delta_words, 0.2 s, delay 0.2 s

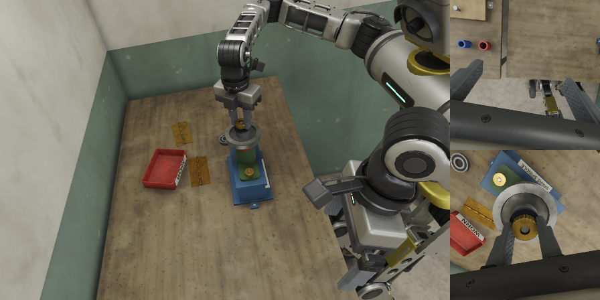R -42 630 716, 0 100 0, 85 0 -53, 31. L 103 480 258, -28 96 1, 4 0 100, 110. Base. Camera 1648, -10 71 70, 99 14 0

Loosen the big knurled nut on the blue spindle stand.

R right 0 open 13 L right 0 B500500500
